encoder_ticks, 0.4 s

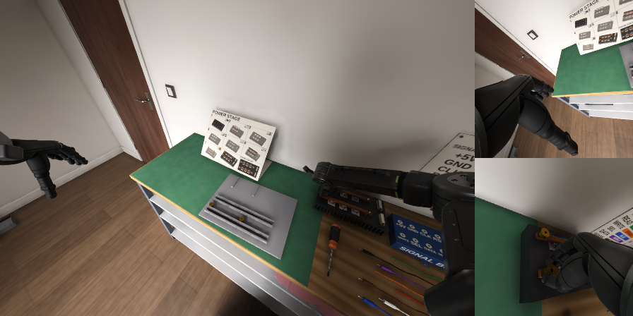R joints 84 60 -116 88 50 -72 118, 519 -451 84, -1 1 -100, 31 -95 -1, 13, tips 13 25 104, 20 50 105, 5 52 105, -8 34 48, -18 34 44. L joints 153 85 -126 127 86 -80 42, 425 331 404, 0 0 -100, -100 0 0, 81, tips 13 10 103, 18 -89 104, 3 -90 105, -11 -90 102, -24 -88 86. Torso joints 836. Base. Camera 137 -11 663, 75 -10 -65, -13 -99 0
3004,2728,731,3050,2614,1229,3389,13,13,25,104,20,50,105,5,52,105,-8,34,48,-18,34,44,3789,3011,611,3493,3022,1134,2525,81,13,10,103,18,-89,104,3,-90,105,-11,-90,102,-24,-88,86,836,0,0,2048

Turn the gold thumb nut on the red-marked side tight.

3088,2518,521,2790,3026,1130,3672,0,14,38,101,19,46,103,5,44,102,-9,35,47,-18,34,43,3790,3013,611,3494,3022,1133,2525,81,13,10,103,18,-89,104,3,-90,105,-11,-90,102,-24,-88,86,836,0,0,2048
